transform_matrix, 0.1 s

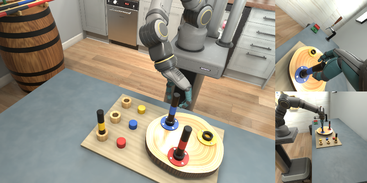R 538 66 173, 0 -1 -100, 24 97 -1, 33, tips 12 16 104, 20 62 105, 5 62 105. Base. Camera 1002 128 577, -71 -30 -64, -43 90 6
matrix: -0.971 0.240 0.005 0.538 0.240 0.971 -0.008 0.066 -0.006 -0.006 -1.000 0.173; gripper: 0.033; thumb: 0.012 0.016 0.104; index: 0.020 0.062 0.105; middle: 0.005 0.062 0.105
base: 0.000 0.000 0.000

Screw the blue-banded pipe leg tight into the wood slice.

matrix: -0.920 -0.393 0.002 0.539 -0.393 0.920 0.002 0.064 -0.002 0.001 -1.000 0.172; gripper: 0.026; thumb: 0.012 0.022 0.104; index: 0.020 0.056 0.105; middle: 0.005 0.056 0.105
